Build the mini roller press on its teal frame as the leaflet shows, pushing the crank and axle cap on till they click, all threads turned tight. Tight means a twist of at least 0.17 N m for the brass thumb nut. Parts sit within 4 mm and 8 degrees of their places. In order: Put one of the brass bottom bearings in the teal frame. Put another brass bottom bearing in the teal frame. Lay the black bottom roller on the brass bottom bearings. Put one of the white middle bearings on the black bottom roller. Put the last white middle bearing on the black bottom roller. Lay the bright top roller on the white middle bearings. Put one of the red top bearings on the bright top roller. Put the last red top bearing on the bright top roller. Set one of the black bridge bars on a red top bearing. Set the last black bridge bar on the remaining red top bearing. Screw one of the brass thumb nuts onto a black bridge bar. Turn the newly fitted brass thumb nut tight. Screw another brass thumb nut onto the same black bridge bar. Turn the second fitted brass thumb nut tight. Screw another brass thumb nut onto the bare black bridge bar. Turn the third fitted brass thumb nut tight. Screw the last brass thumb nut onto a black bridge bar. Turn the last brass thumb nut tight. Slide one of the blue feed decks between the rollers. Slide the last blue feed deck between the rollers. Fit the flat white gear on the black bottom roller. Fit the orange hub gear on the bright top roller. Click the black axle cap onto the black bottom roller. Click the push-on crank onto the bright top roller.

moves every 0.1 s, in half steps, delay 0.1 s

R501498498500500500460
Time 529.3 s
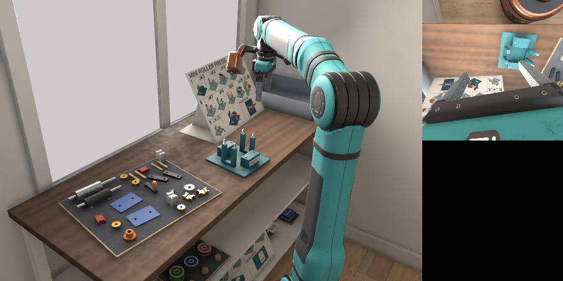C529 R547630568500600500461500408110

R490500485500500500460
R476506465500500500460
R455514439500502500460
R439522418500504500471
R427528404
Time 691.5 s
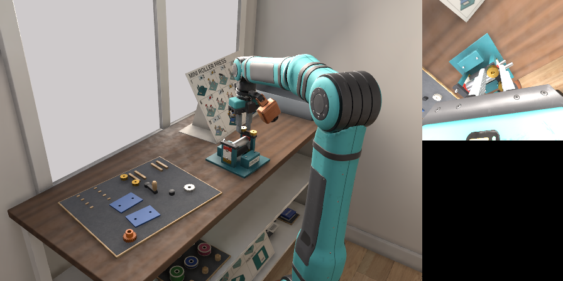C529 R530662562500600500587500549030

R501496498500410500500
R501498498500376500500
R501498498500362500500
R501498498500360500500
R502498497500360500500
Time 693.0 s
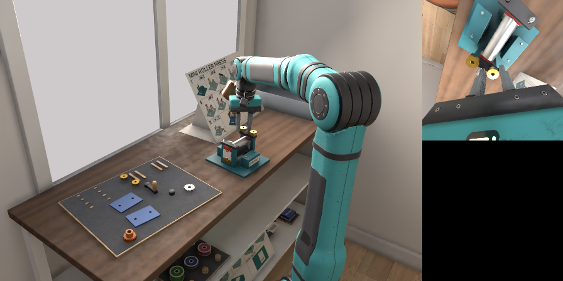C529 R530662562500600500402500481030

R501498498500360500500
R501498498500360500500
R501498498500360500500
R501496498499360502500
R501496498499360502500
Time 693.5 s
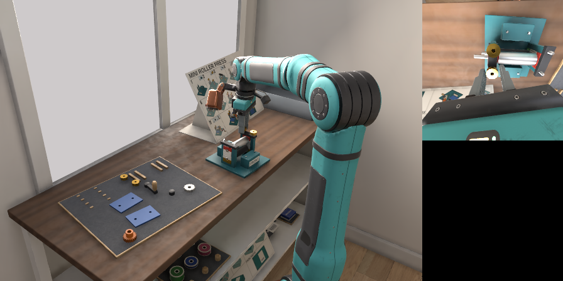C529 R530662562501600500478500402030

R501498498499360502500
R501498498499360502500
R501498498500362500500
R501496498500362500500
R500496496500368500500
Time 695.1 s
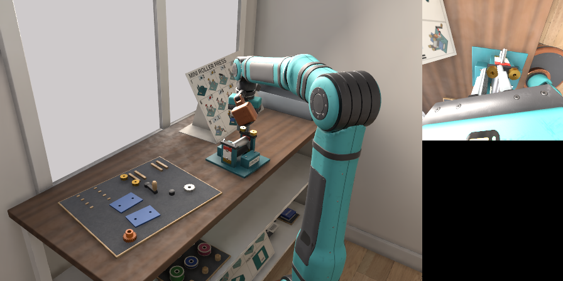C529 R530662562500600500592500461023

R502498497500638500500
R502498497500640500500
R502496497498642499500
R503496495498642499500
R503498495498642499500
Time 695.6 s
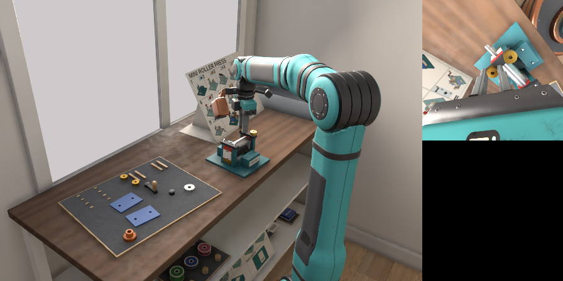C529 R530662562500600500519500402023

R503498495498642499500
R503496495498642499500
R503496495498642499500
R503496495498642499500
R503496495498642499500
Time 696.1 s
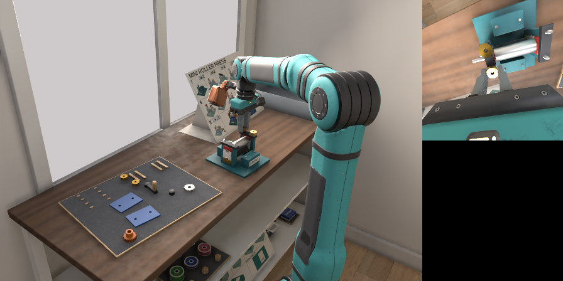C529 R530662563500600500418500442023

R503496495498642499500
R501496494498642499500
R501496494498642499500
R501496494498640499500
R501496494498640499500
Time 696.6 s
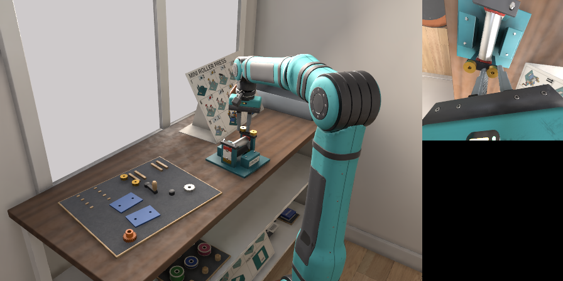C529 R530662563499600500405499532023

R501496494498642499500
R501496494498642499500
R501496494498642499500
R500496496498642499500
R500496496498642499500
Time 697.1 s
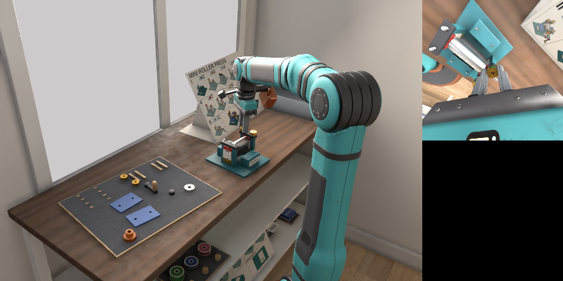C529 R530662562500600501480499598023

R500496496498642499500
R500496496497642501500
R500496496497634501500
R500496496497594501500
R500496496497548501500
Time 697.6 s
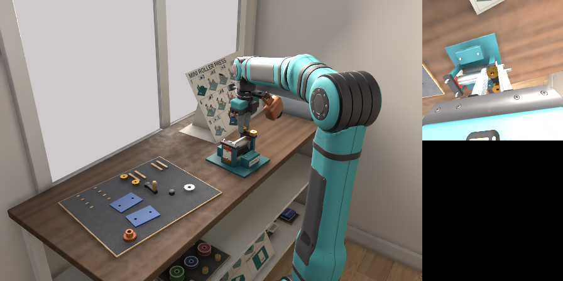C529 R530662562500600500580499559023

hold
hold
hold
R500496496500500500510
R500496496500500500507
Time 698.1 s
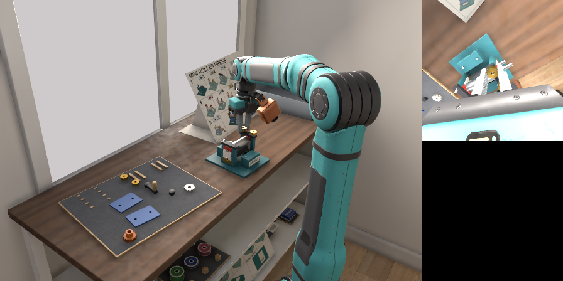C529 R530662562500600500587500549026

R501496498499492502500
R501498498499452502500
R501498498499408502500
R501498498500376500500
R501498498500364500500
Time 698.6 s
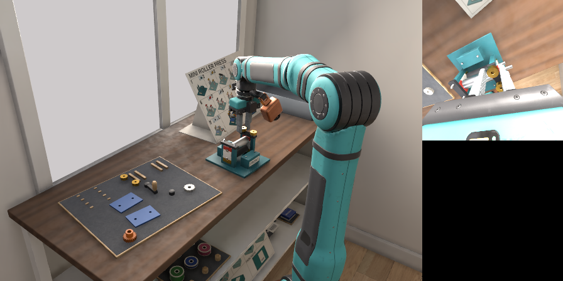C529 R530662562500600499567501574030

R501498498500360500500
R502498497502360501500
R502496497502360501500
R502496497502360501500
R499496497502360501500
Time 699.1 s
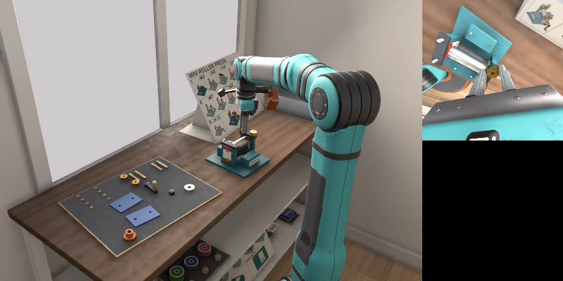C529 R530662562500600499470501596030

R499498497502360501500
R501498498500360500500
R502498497500360500500
R501498498499360502500
R502498497501360503500
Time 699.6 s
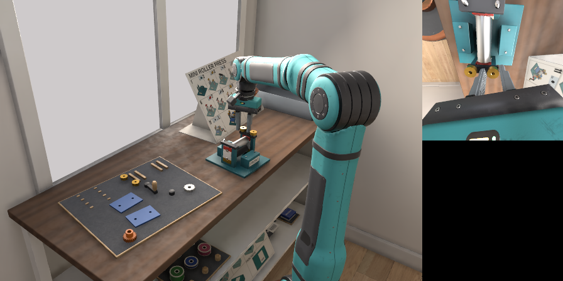C529 R530662562501600499405501532030

R501496498501360503500
R501496498501360503500
R501496498500360500500
R501498498500360500500
R501498498500360500500
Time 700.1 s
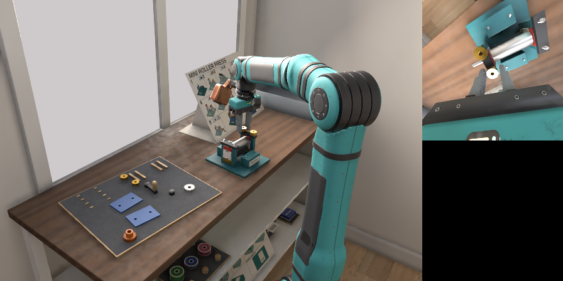C529 R530662562500600500425500434030

R501498498499360502500
R501498498499360502500
R502498497499368502500
R502496497500408500500
R501496498500452500500
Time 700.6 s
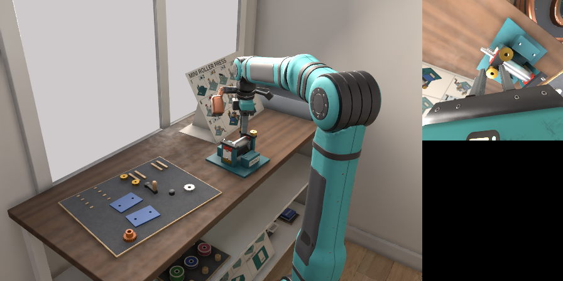C529 R530662562500600500519500402030

hold
R501498498500498500483
hold
hold
hold
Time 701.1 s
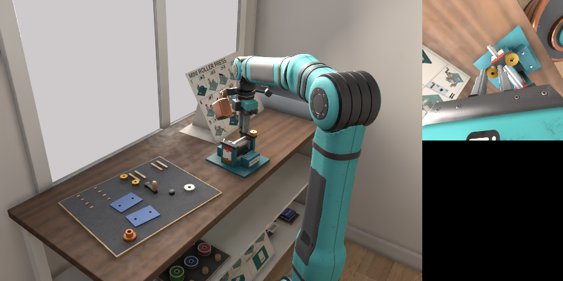C529 R530662562500600500539500408023

R500498496500508500500
R500498496500542500500
R500498496500584500500
R500498496500614500500
R500498496500626500500
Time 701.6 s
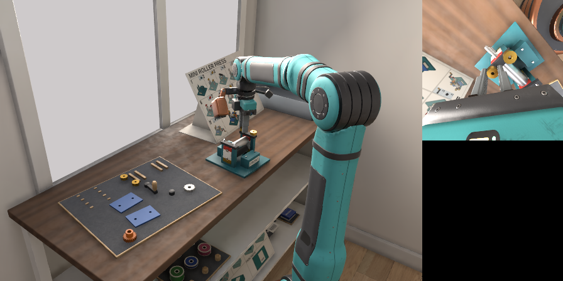C529 R530662562500600500519500402023

R500498496500628500500
R500498496500630500500
R500498496500630500500
R500498496500630500500
R500498496500630500500
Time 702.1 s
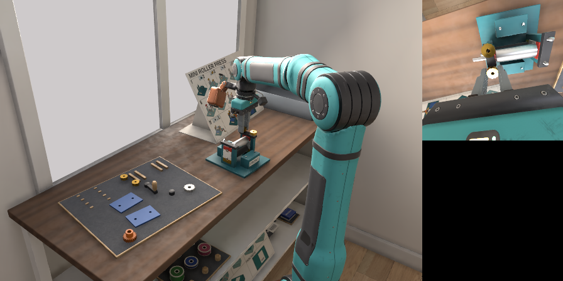C529 R530662562500600500432500427023

R500498496500630500500
R502498497500630500500
R502498497500628500500
R502498497500628500500
R502498497498630499500
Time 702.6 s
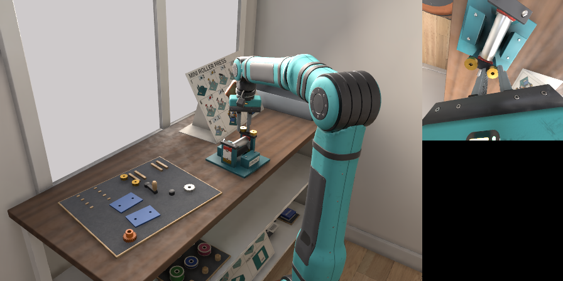C529 R530662562500600500401500513023

R502498497498630499500
R502498497499630497500
R502498497499630497500
R502498497499630497500
R503498495498630499500
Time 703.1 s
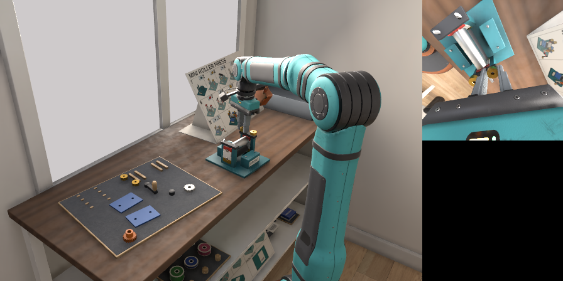C529 R530662562499600500453500588023

R503498495498632499500
R503498495498634499500
R501498494498626499500
R500498496498590499500
hold
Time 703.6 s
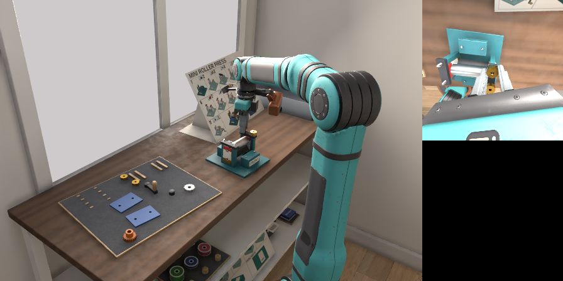C529 R530662562500600500551500586023

hold
hold
hold
R500498496500504500510
R500498496500504500507
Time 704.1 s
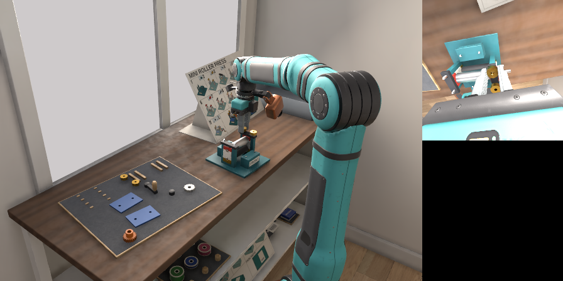C529 R530662562500600500561500580026

hold
R501496498
R501492498
R501472498
R496450495500498500506
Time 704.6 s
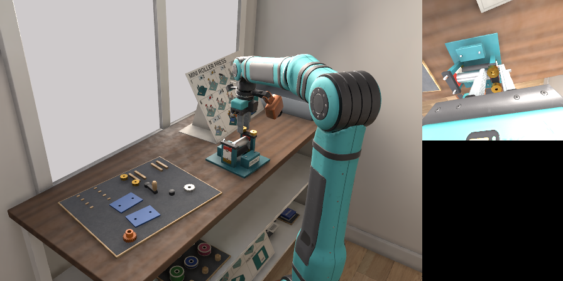C529 R530661562500600500562500579030

R476436486500490500500
R448438474500476500500
R411448457500458500500
R381460442500440500500
R361474432499428502500
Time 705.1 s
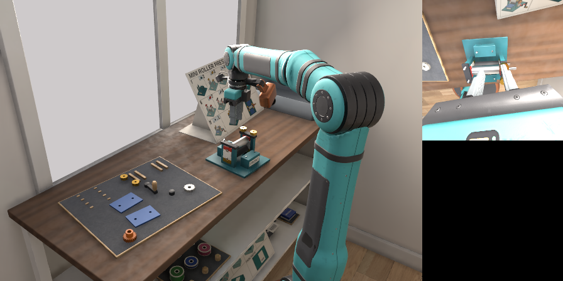C529 R520651557501600500548500587036

R353484427499424502500
R349494425499422502500
R348500427501422503500
R348506427501422503500
R348512427499422502500
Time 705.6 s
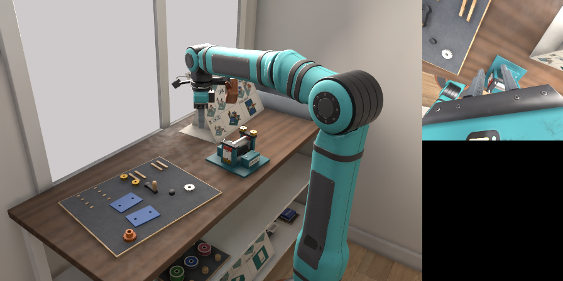C529 R485649541501600500488500599036

R349518425499422502500
R349522425499422502500
R350528428499422502500
R352534429499424502500
R355548431498424503500
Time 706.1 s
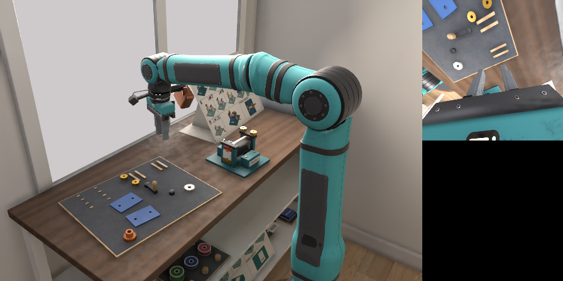C529 R456653527501600500440500580036

R363556433498426503500
R383564443498434503500
R408568455499446502500
R441566470499468502500
R466556482501484503500
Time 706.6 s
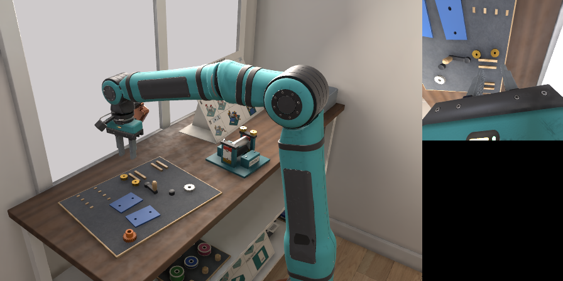C529 R429667514501600500409501541036

R486536492
R496516495
hold
hold
hold
hold
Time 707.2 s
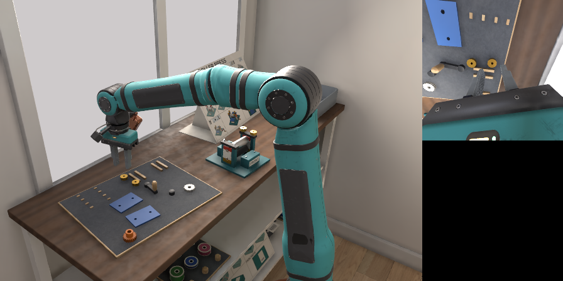C529 R428672513500600500408500539036

hold
R502498501
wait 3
R503516499
R504536498
R504550498
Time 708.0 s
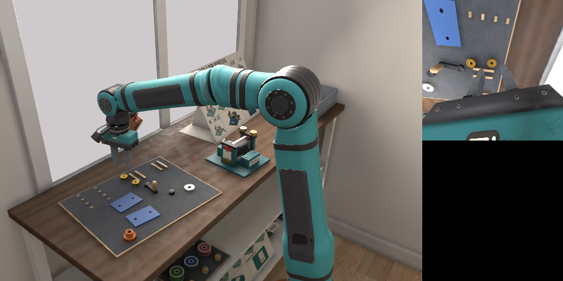C529 R428673514500600500408500539036

R503548499
R503542499
R503536499
R501522498
hold
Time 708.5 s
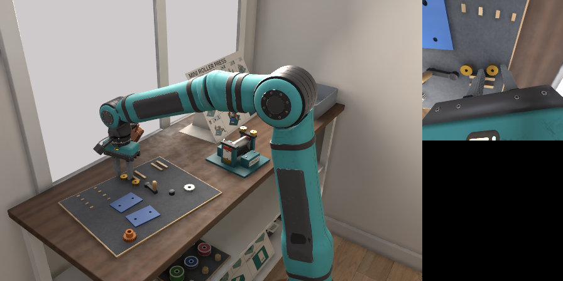C529 R428683514500600500408500539036

hold
R501498498500500500464
hold
hold
hold
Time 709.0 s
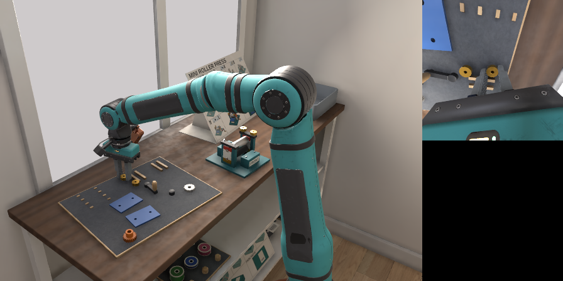C529 R428684514500600500408500539024

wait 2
R501474498
R503450499500498500500
R513432501500488500500
R527432505500472500500
R544442508500446500500
R558450511500426500500
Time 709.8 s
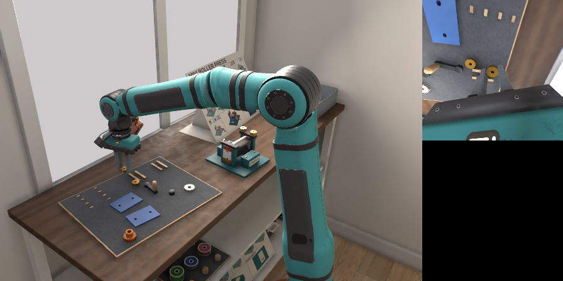C529 R430675514500600500406500533024

R568458515500412500500
R574462516500408500500
R577466515500406500500
R579468516500404500500
R580470514500404500500
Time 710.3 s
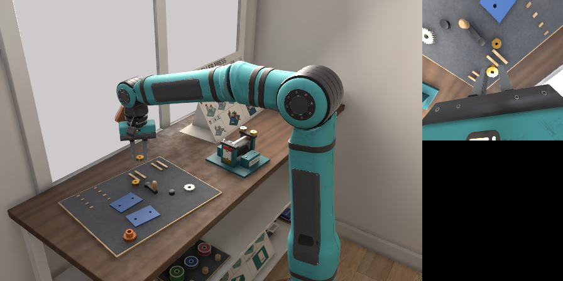C529 R443666517500600500404500472024

R580472514500404500500
R580476514500404500500
R579476516500404500500
R580478517501404498500
R581480515501404498500
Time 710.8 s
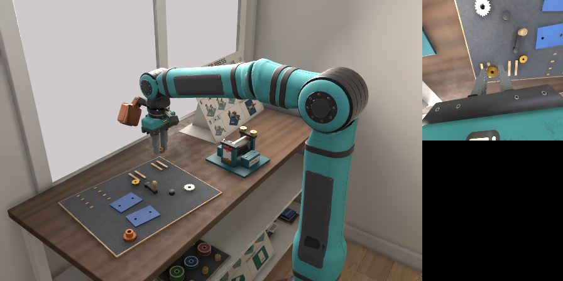C529 R460661521500600500446500416024

R581480515500404500500
R580480514500404500500
R581482515500404500500
R581484515501404498500
R581484515501404498500
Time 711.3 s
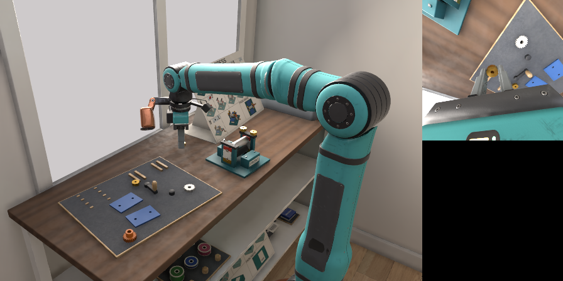C529 R477657524499600500515500401024

R581486515499404497500
R583486516499404497500
R583488516499404497500
R581488515500404500500
R581490515500404500500
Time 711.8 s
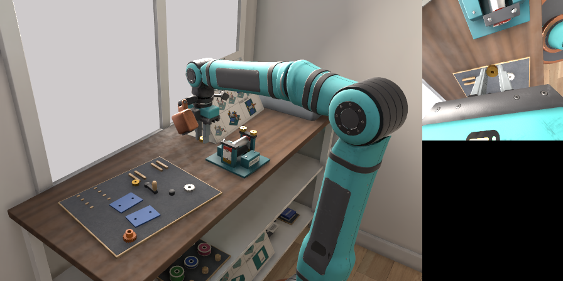C529 R495655528500600500576500435024

R581494515501406498500
R581496515501408498500
R575498514501414498500
R566502514501426498500
R558510511501452498500
